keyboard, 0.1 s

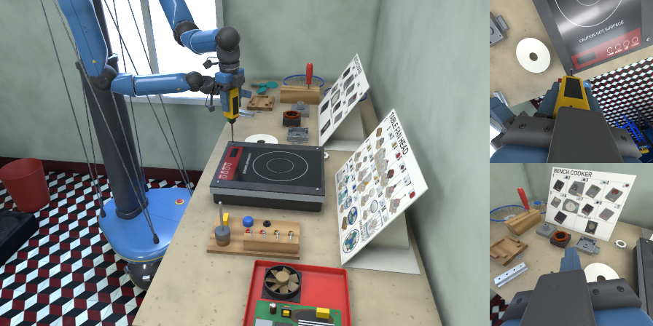R -2 553 1393, 89 35 27, 36 -20 -91, 0. L -59 508 1182, 1 100 0, -67 1 -74, 46. Base. Camera 742, -1 53 85, 100 3 0

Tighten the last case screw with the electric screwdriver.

L> r4 q1 x12
